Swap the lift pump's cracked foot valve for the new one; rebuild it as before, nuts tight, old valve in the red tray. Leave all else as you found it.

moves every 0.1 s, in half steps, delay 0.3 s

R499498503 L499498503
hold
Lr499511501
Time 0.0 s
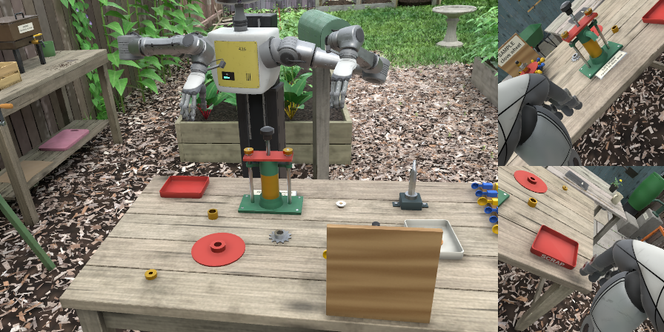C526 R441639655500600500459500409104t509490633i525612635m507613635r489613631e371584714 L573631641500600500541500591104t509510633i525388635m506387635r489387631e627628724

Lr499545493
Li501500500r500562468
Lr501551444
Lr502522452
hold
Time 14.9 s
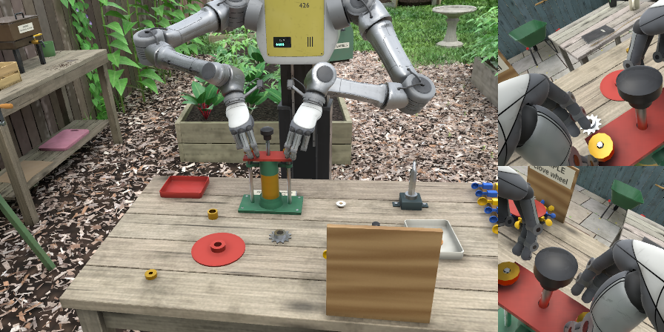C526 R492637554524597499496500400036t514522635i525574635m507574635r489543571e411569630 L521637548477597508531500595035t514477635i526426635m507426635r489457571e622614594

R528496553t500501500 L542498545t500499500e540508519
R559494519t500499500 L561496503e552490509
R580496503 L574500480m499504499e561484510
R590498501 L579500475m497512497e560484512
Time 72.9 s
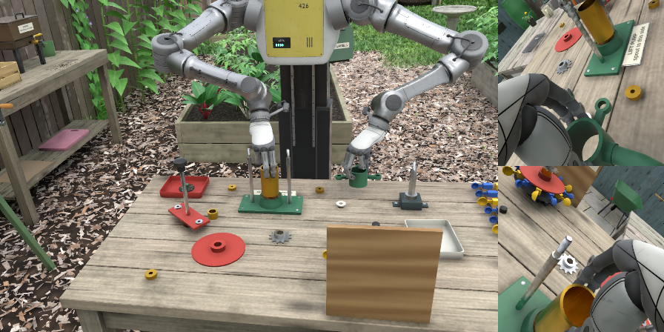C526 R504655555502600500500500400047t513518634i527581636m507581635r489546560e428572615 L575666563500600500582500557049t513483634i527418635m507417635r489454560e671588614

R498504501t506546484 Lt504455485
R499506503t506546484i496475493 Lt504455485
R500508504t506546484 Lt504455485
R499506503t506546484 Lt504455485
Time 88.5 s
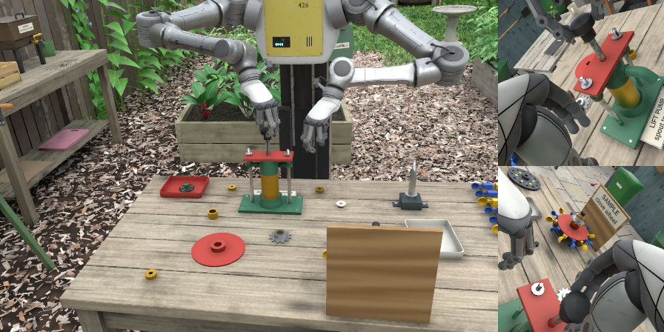C526 R504622555500600500542500409036t514524634i527576636m508576635r489546560e419553620 L542640563500600500568500573039t514477634i526422636m507421635r489457571e648594594

R435500560500506500500t500503501i499497500m499497500r500498508 L504588518500492500500e491552539
R423528572502508499500t501507500i499495499m499496499 L500568509
R419540574502510499500t502520497i499489498m499490498r500501501 L499544503
R422550570500510500500t500502500i500498500m500499500r500500501 L500520500
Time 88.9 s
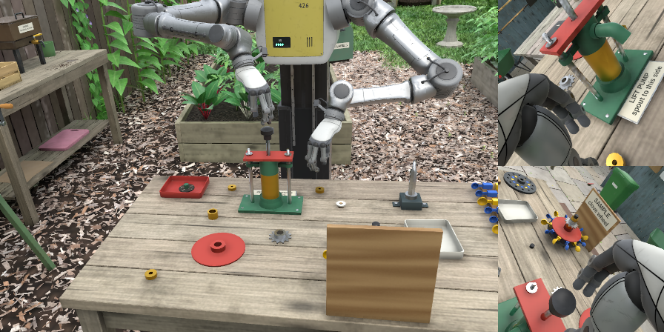C526 R499612560500600500540500408052t513517634i526585636m508585635r489544566e413546625 L545663571500600500562500578039t514477634i526422636m507421635r489457571e649607604

R426558569501508502500t500506499i500497500m500497500r500501500 L501506502
R438572561501506502500t499493501i501502501m500501501r500500501
R452588548501506502500
R468604530
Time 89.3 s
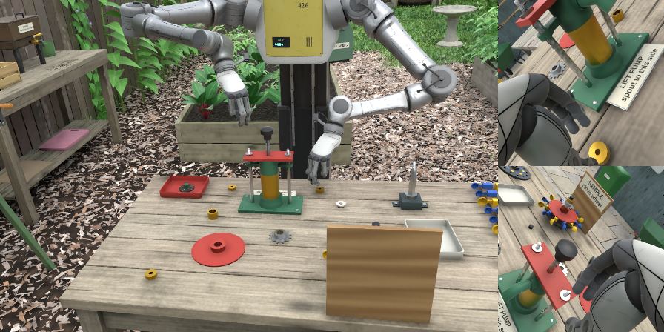C526 R483620574501600499533499406031t515530633i525576635m506577634r489544570e401548640 L545674572500600500561500580039t514477634i526422636m507421635r489457571e648613608

R483610516500502500500i500501500
R494614507
R500614504
R503608503
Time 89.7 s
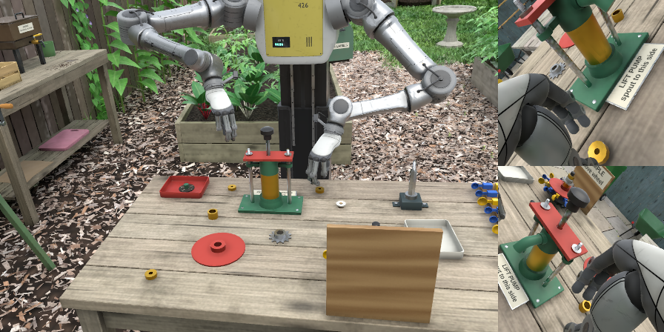C526 R473635584500600500530500405037t514524634i526578636m506578635r489544571e395557651 L545674572500600500560500580039t514477634i526422636m507421635r489457571e648613608

R503600501
R501576502
R501550502
R501522502
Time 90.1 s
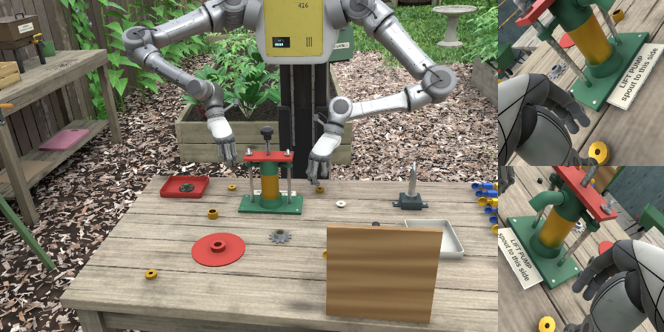C526 R472662585500600500529500404039t514523634i526578636m506578635r489544571e397572651 L545674572500600500560500580039t514477634i526422636m507421635r489457571e648613608

R501506502
hold
hold
hold
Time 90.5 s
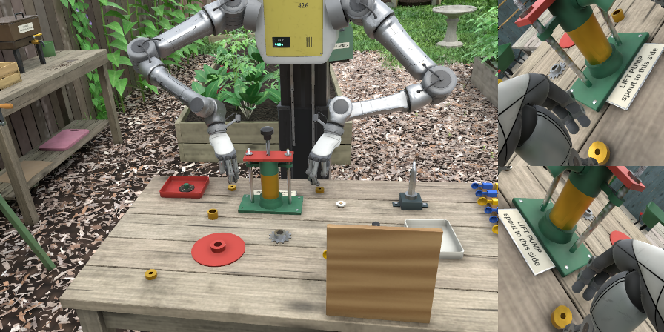C526 R472673585500600500529500404039t514523634i526579636m506578635r489544571e399581651 L545674572500600500561500580039t514477634i526422636m507421635r489457571e648613608

hold
R503498501 L503498501
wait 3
R501508502 L501508502
R501520502t500501500i500498500m500499500 L501520502t500498500i500503500m500501500
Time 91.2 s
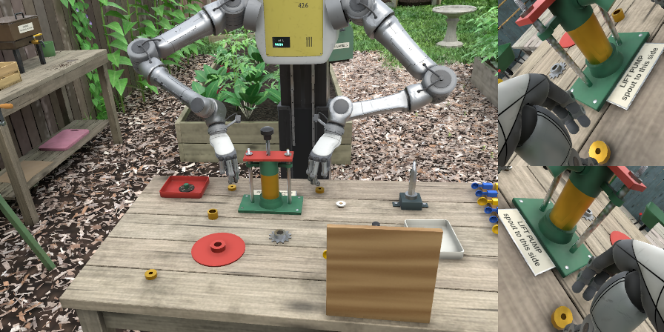C526 R472674585500600500529500404039t514523634i526579636m506578635r489544571e399581651 L546674572500600500560500580039t514477634i526422636m507421635r489457571e648613608

R501534502t501505500i500494500m500495500 L502534504498498501500t501495500i500506500m500504500
R501540502 L502540504
R501536502t501504500i500494500m500495500 L502538504t501496500i500506499m500504500
R502526504500500500500t500503500i500494500m500495500 L501526502t501497500i500506499m500504500
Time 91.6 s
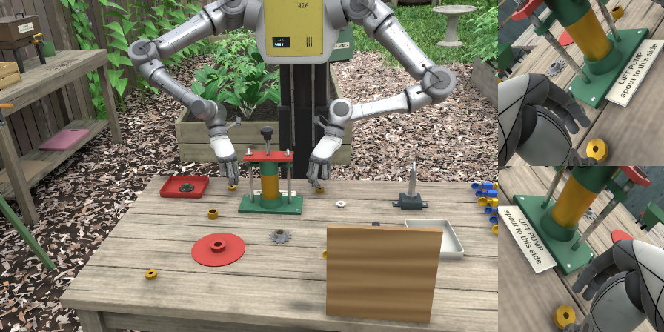C526 R472677585500600500529500404037t514524634i526577636m506577635r489544571e400582650 L546677572500600500560500580037t514476634i526424636m507422635r489457571e648614609

Rt500503500i500494500m500495500 L501512502t500497500i500505500m500504500
R501502502t500498500i500494500m500495500 Lt500500501i500499500m500504500
Rt500503499i500498499m500499499 L499500503t500501500m500504500
Rt501513497i499496498m500497498r500500498 Lm500504500
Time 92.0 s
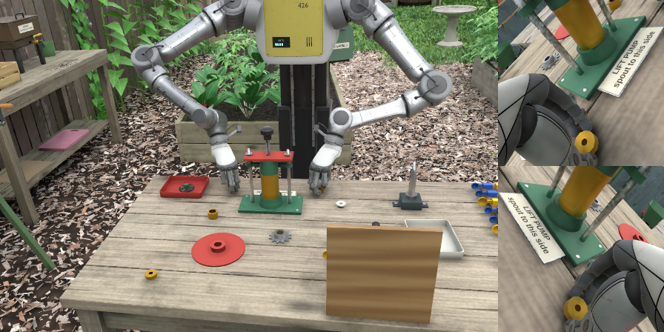C526 R472684585500600500529500404025t515529634i526569636m506571635r489544571e402587650 L546684572500600500560501580026t515471634i526431635m506428635r489457571e647618612

Rt502522494i498493497m500494497r500500497 Lt500498499m500499500
Rt502521494i498491497m500491497r500500497 L501496502t501489498i499503499m500502499r500500499
R501490502t502520494i498489496m500490496r500500497 L501488502t502482496i499507499m500506498r500500497
R501478502t501519494r500500497 L501478502t501488497i499506499m500506498r500500497e502486484
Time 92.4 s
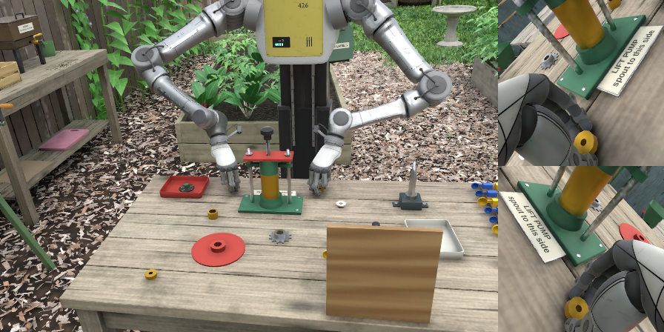C526 R472684585500600500529500404022t515530634i526567635m506569635r489544570e402587650 L546684572500600500560501580026t515472634i526429635m506432635r489457571e646618613

R501462502t501519494i499489497r500500497 L501464502t500488497i499507498m500507497r500500497e503480479
R501452502t501520494i499490497r500501497 L501452502t501487497i499508498r500500497e504478480
R501454502t501520494r500501497 L500454500t501486496i499508498m500508497r500500497
R501462502t501520494r500501497 L501464502t501483495i499509498m500508497r500499497
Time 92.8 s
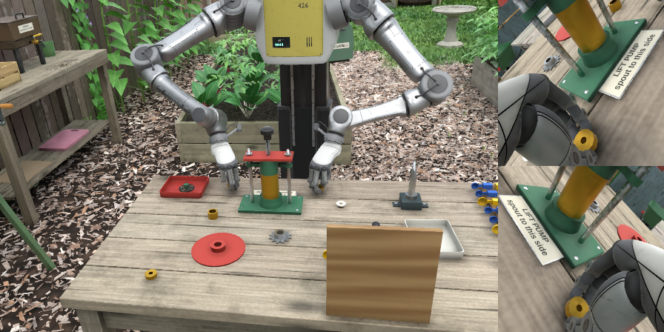C526 R472681585500600500529500404021t515531634i525567635m507569635r489544566e402586651 L546681572500600499560501580022t516468634i526430635m507431635r489457568e647617612

R501480502t501520494 L501478502t501481494i498510497m499509496r500499497
R501492502t501520494r500501498 Lt501480494r500499497
Rt501520494 Lt501480494m499510497r500499497
Rt501520494r500502499 Lt501480494m500509497
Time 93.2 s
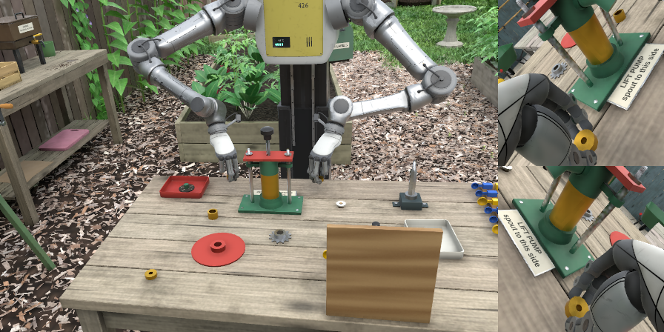C526 R472673585500600500529500404021t515531634i526567635m507569635r489545562e399581651 L546673572500600499560501580021t515468634i526431635m507432635r489456564e648613609

R501496502t501520494 L501496502t501480494r500499499
R501484502t501520494 L501484502t501480494r500499499
R501466502t501520494 L501466502t501480494
R502438499t501520494 L498440501t501480494
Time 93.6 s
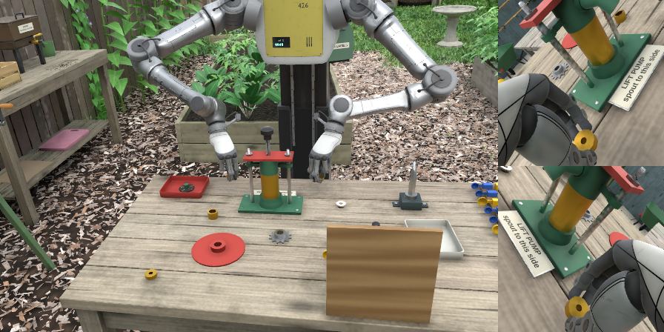C526 R472673585500600500529500404021t515531634i526567635m507569635r489546560e399580650 L546672572500600500560501580021t516468634i525431635m506432635r489455561e648613608

R503416497t501520494e491440489 L496418500t501480494
R511400486t501520494 L487402491t501480494
R520398476t501520494 L476396480t501480494e478450442
R530402460500500500500t501520494 L460400470501500502500t500480494e461452434
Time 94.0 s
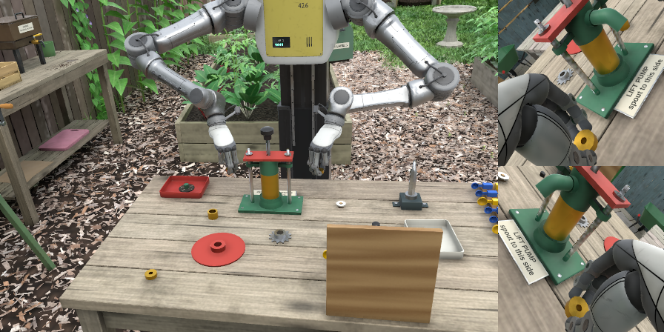C526 R472666585500600500529500404021t515531634i526567635m507569635r489547560e398576650 L546666572499600499560501580021t516468634i525431635m506432635r489454560e649610607

R537410446t501520494 L447410460t500480494e448458434
R545422435497500499500t502520494 L435422455502500504500t500480494e438466436
R549430429t502520494 L430428448t500480494
R549438434497500497500t502520494 L434438451499500503500t500480494
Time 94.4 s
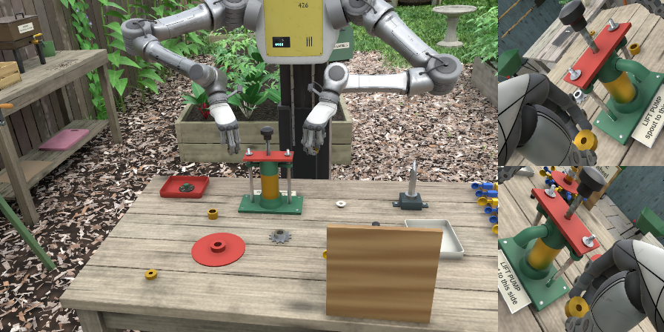C526 R476643578500600499529499404021t515531634i526567635m507569635r489547560e398563646 L539643567499600500560501580021t516468634i525431635m506432635r489454560e645601596

R543446441t502520494 L441446457500500504500t500480494
R533470457t502520494 L457470469t500480494
R523496472t502520494 L471494480t500480494
R512516488t502520494 L485516491t500480494
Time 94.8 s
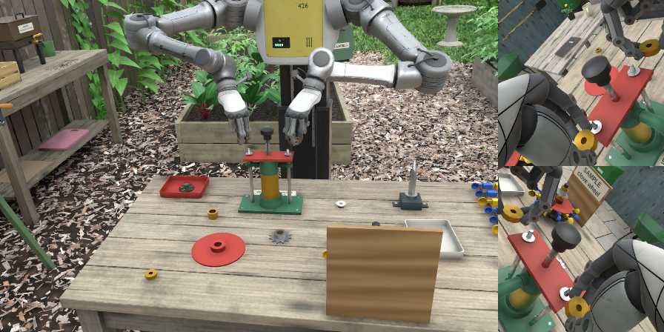C526 R485631565501600498529498404021t515531634i526567635m507569635r489547560e405557634 L527631558497600500560501580021t516468634i525431635m506432635r489454560e632594584

R505524496t502520494 L495524498t500480494
R501518502497500499500t502520494 L501518502t499480494
Rt502520494 L502506504498500501500t499480494
Rt502520494 Lt499480494
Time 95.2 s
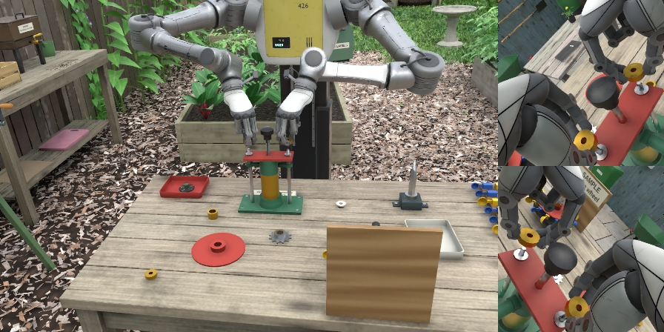C526 R490630557501600498529498404021t515531634i526567635m507569635r489547560e410557628 L520630552496600501560502580021t516468634i525431635m506432635r489454560e625593581

Rt502520494 Lt499480494
Rt502520494 Lt499480494
Rt502520494 Lt499480494
R499498503501500502500t502520494 Lt499480494
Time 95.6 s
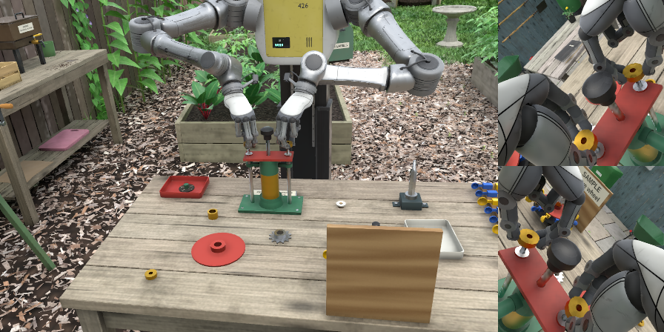C526 R490631557502600497529496404021t515531634i526567635m507569635r489547560e410558628 L520631552496600500560503580021t516468634i525431635m506432635r489454560e625595582

R500500504503500503500t502520494 L499500503498500501500t499480494
R502504504t502520494 L499504503t499480494
R502508504t502520494 L501510502t499480494
R501512502t502520494 L501512502t499480494
R501514502t502520494 L501514502t498480494
R501510502t502520494 L501510502t498480494
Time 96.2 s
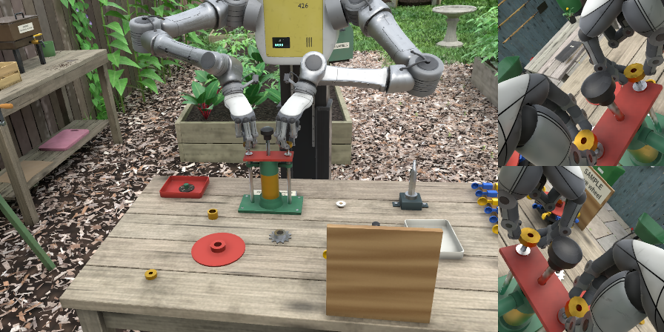C526 R490632558501600499529498404021t515531634i526567635m507569635r489547560e411558628 L519632552495600499560503580021t516468634i525431635m506432635r489454560e625596582

R502504504t502520494 Lt498480494
Rt502520494 Lt498480494
Rt502520494 Lt498480494
Rt502520494 Lt498480494
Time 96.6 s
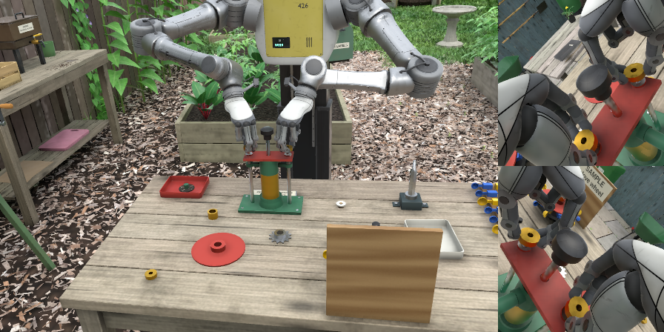C526 R490635558501600499529498404021t515531634i526567635m507569635r489547560e411560628 L519635552495600499560503580021t515468634i525431635m506432635r489454560e625597583

R501500502t502520494 L501500502t498480494
R501504502t502520494 L501504502t498480494
R501504502500506500500t502520494 L501506502500506500500t498480494
R501502502500518500500t502520494 L501502502498518501500t498480494i499510497m500508497
R501500502500526500500t501510498i499495499m500495499 L501500502498526501500t499490497i500505498m500504498e515476495
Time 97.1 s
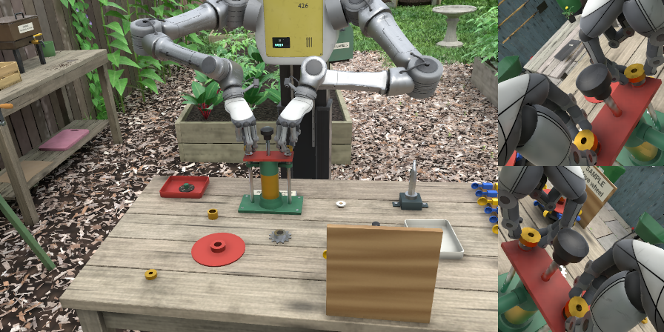C526 R490635558501600498529498404021t515531634i526567635m507569635r489547560e411560628 L519635552495600499560503580021t515468634i525431635m506432635r489454560e625598583

R501500502499528503500t500499500i500499500m500499500 L501500502500528500500t500499500i499500500m500499500
R502500504499522503500i500501500m500500499 L501500502500522500500t500501500i499499500
R502500504500512500500m500501500 L501498502500512500500m500499500
R497500497501508493500t500500499i500501500m500501500 L498498496503496503500t500501500i500499500m500499500
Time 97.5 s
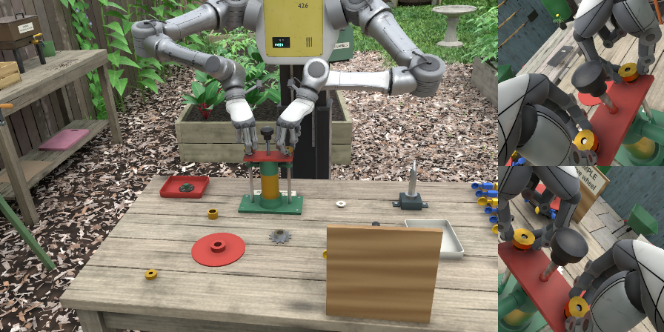C526 R490636558501600499519498402021t515531634i526567635m507569635r489547560e412562626 L519636552495600499568504573021t515468634i526431635m506432635r489454560e627596583

R493500485502510479500t500499500i500501500m500501500 L497498488508478507500m500499500
R505500478504514470500t500497500i500503500m500503500 L508500474509468509500t500503500i500496500m500496500
R530500469502516466500i500503500 L532500459509464509500i500497500
R542500496501512473500 L545500484509464511500t500500499
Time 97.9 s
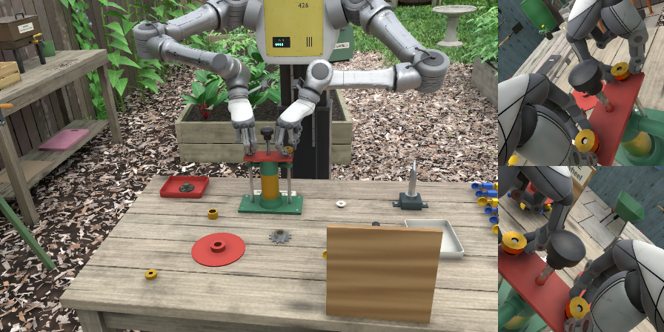C526 R490636557502600499508499400025t515529634i527568635m507571635r489547560e413563626 L519636552495600501574503567025t515471634i525429635m506431635r489454560e629593582

R530500552501506487500t502509499 L547500545508464512500t500499499m500499500r500501502
R498498573500502496500i500501500r500499501 L520500574508464512500m500499500r500501506
R462494546i499503500r500498505 L475496555509466511500r500502508
R436498514r500497507 L440498532508472507500r500501506e432536491
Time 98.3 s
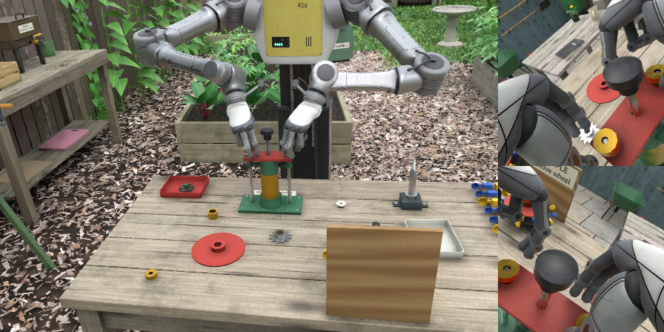C526 R494636553521598500498500400037t513519634i527571635m507574635r489547560e413568627 L523636546488599505558503582032t514474634i525426635m506427635r489454560e632597585

R420502508t500500501 L421500534504486505500i503506499r500501503
R428502491m497485496 L423500515i503513498
R455502450i497491499m498486496 L438498469i500513498
R502498436i498490498m499497499 L480496441i500502500m501509499
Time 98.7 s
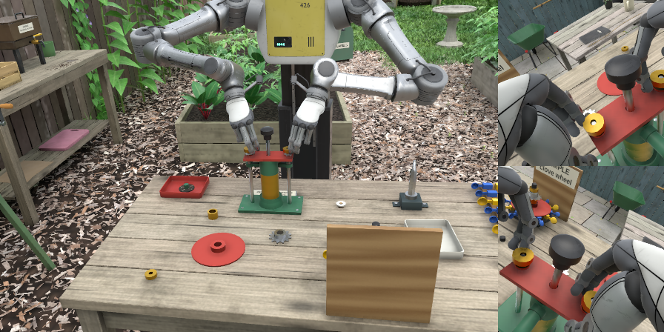C526 R494636562524597499498500400036t515527633i526573635m510584638r489545564e407568634 L526636555478597507534501594036t515474634i522418636m506426635r489456567e629606590

R547496459i500498500m500502501r500500502 L533498452i500498501m501502500r500500501
R571500487m501503501r500500503 L565502473t500500501r500500502e551482506
R576496494i500501500 L573500476m500499500
R568498515t502510499i500501500 L571500492t502491499
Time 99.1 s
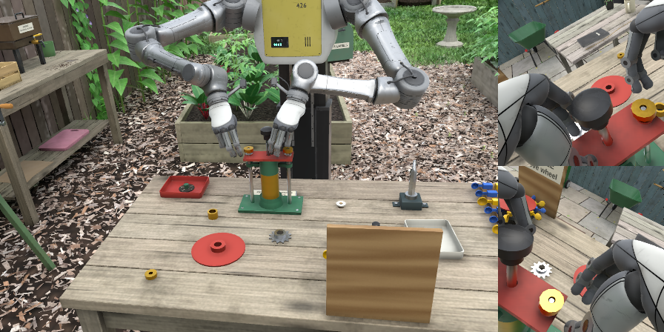C526 R481637556525597499497500400030t515527634i526575636m506571634r489544567e406566634 L511636552477597507530500595031t515474634i526429634m506425635r489456569e618607586

R540500554t502513498m500501500 L555502543t502487499
R495502572t501506499 L515500572t501495499
R454496545t500501500r500500501 L467496557t500499500
R432496515t500498501 L436496533t500501500
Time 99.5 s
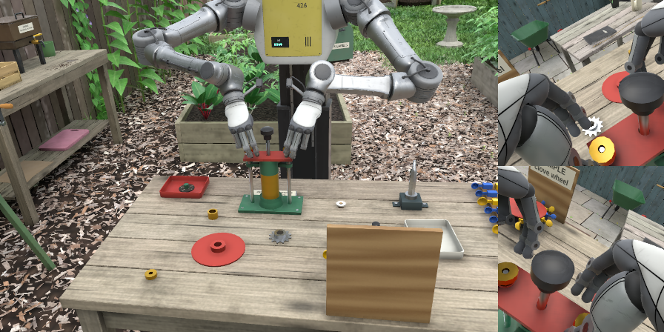C526 R495636554524597500497500400035t514523635i526574635m507574635r489544570e413569627 L524636547477597507530500595035t514477635i526426635m507426635r489456571e629604589

R420502508 L421498534e431512479
R430502490t500499500m497486497 L424500512t500501500i502513498
R455500450i497491499m498487497 L438500469i499513498
R502496436i497490499m499497500 L480498441i500503499m500509498
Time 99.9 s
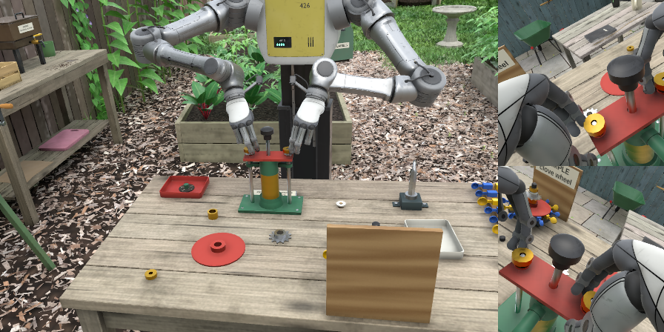C526 R492636562524597499498500400037t515528634i526575636m510586638r489544571e407568634 L524636555477597506529501596036t515472634i524414637m507426635r489456571e628608591

R545498460i499498500m500501501 L533498452i500499500m500502499r500500501
R569500488m501503501 L566500470501500502500i500497501m500499500
R574496495i501501500 L572498474m500499501e557480509
R568498515t502509499 L571498492
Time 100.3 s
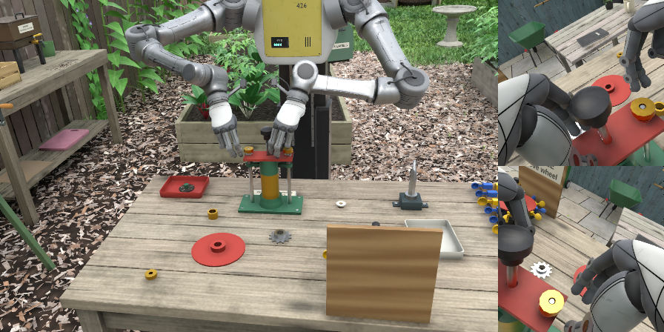C526 R482636555525597500497500400030t515527634i525574636m506572634r489544571e406566634 L511637551478597507531500595030t515473634i526428635m507426635r489456571e618607586

R541500556t502514499 L553502544t502487499
R495502572t501507499 L514502570t501495500
R454496545t500501500 L466496555t500499500
R432496515t500498500 L436496533t500501500
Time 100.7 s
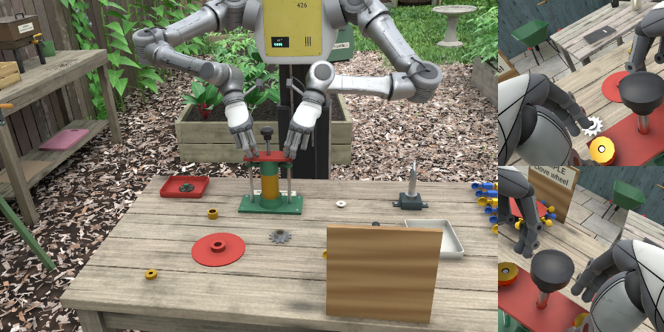C526 R495636554524597500497500400036t514522635i526574636m507575636r489544571e413568627 L524636547477597507530500595035t514477634i526425636m507425636r489456572e629604589

R420502508m498494498 L423498533e432514480
R431502489m497486496 L426500512t500501500i501513499e439504477
R457500449i496491498m498486496 L439500466i500513498e448488473
R500496436i497490498m499497499 L479498439i500503499m501509497
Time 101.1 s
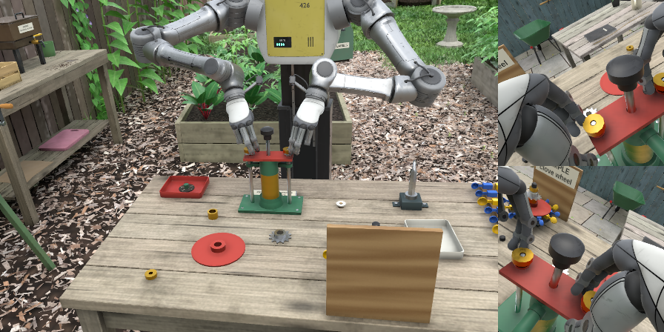C526 R494636562524597499498500400035t515528634i526574636m510584638r489544571e407567633 L526637555477597506529501596034t515472634i523418636m507426636r489456572e628608591

R544498460i499498500m500502501 L531498453i500499500m500502499
R569500488i501501500 L565500473
R574498495 L574498475
R568498515t502509499 L573498491m500499500
